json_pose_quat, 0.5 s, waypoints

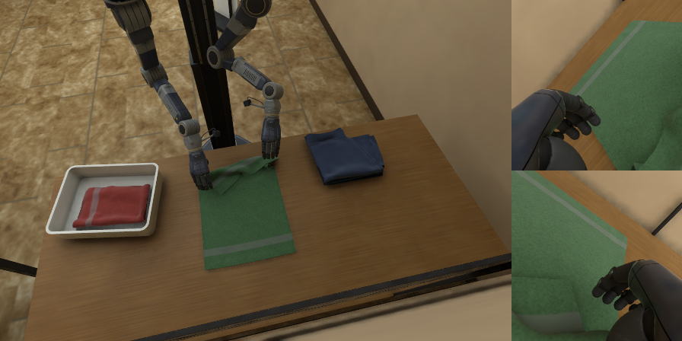R 448 -86 44, 21 9 -97, 98 0 21, 68, tips 15 5 124, 21 87 126, 4 88 125, -13 88 122, -28 87 110. L 406 180 135, 18 -2 -98, -94 30 -17, 68, tips 15 -5 124, 21 -89 125, 4 -86 125, -13 -88 122, -28 -89 109. Base. Camera 1041 16 1079, -50 9 -86, 20 98 -1
{"right": {"position": [0.448, -0.086, 0.044], "rotation": [0.044, 0.699, 0.706, 0.104], "gripper": 0.068, "thumb": [0.015, 0.005, 0.124], "index": [0.021, 0.087, 0.126], "middle": [0.004, 0.088, 0.125], "ring": [-0.013, 0.088, 0.122], "little": [-0.028, 0.087, 0.110]}, "left": {"position": [0.406, 0.180, 0.135], "rotation": [0.066, -0.587, 0.805, -0.059], "gripper": 0.068, "thumb": [0.015, -0.005, 0.124], "index": [0.021, -0.089, 0.125], "middle": [0.004, -0.086, 0.125], "ring": [-0.013, -0.088, 0.122], "little": [-0.028, -0.089, 0.109]}, "base": [0.000, 0.000, 0.000]}

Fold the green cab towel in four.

{"right": {"position": [0.446, -0.086, 0.044], "gripper": 0.070, "index": [0.021, 0.089, 0.125], "little": [-0.027, 0.091, 0.108]}, "left": {"position": [0.405, 0.180, 0.132], "gripper": 0.069, "thumb": [0.015, -0.004, 0.124], "index": [0.021, -0.088, 0.125], "middle": [0.004, -0.089, 0.126], "ring": [-0.013, -0.089, 0.122], "little": [-0.027, -0.089, 0.109]}}
